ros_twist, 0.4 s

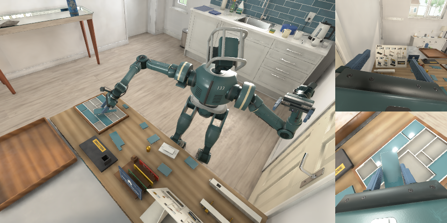R 457 -610 75, 45 -45 -77, -71 -70 -1, 49. L 323 380 455, 95 -32 -7, -32 -93 -18, 110. Base. Camera 1057 99 936, -66 -26 -70, -45 89 9

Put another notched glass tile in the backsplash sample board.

right_twist: {linear: {x: -0.016, y: -0.153, z: -0.014}, angular: {x: 0.01, y: 0.00, z: -1.14}}
right_gripper: {position: 0.040}
left_twist: {linear: {x: 0.000, y: 0.000, z: 0.000}, angular: {x: 0.00, y: 0.00, z: 0.00}}
left_gripper: {position: 0.110}
cmd_vel: {linear: {x: 0.000, y: 0.000}, angular: {z: 0.000}}
